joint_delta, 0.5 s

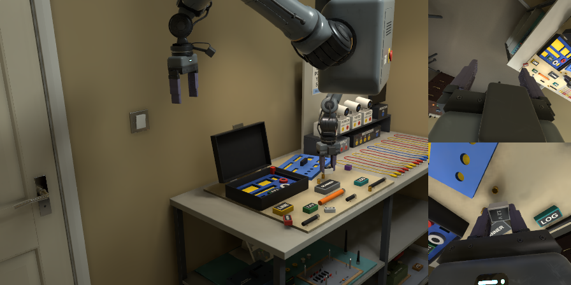R joints 34 80 -103 102 -23 -19 -26, 175 -473 76, 0 0 -100, -81 -59 0, 41. L joints -38 136 45 113 -72 30 149, 448 291 545, 0 0 -100, 0 -100 0, 94. Torso joints 749. Base. Camera -228 1445 803, 43 -85 -29, -90 -44 -4

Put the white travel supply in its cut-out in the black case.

R568462591523323477793489 B500500500
